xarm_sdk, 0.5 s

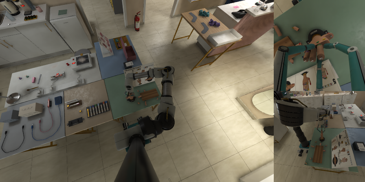R 447 -85 184, 3 2 -100, 86 51 3, 29, tips 0 -21 199, 18 11 199, -19 11 199. Base. Camera 32 -27 1234, 37 -13 -92, -34 -94 0
arm.set_servo_cartesian([446.7, -84.6, 183.6, 178.1, -0.5, 120.8])
arm.set_gripper_position(142)
arm.move_thumb(0.0, -20.6, 198.7)
arm.move_index(18.2, 10.6, 199.2)
arm.move_middle(-18.5, 10.5, 199.0)
base.move(0.0, 0.0, 0.0)

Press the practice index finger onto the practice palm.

arm.set_servo_cartesian([448.0, -91.1, 236.3, 178.0, -0.5, 120.8])
arm.set_gripper_position(205)
arm.move_thumb(0.0, -27.1, 199.6)
arm.move_index(24.0, 13.5, 199.2)
arm.move_middle(-23.7, 13.6, 199.1)
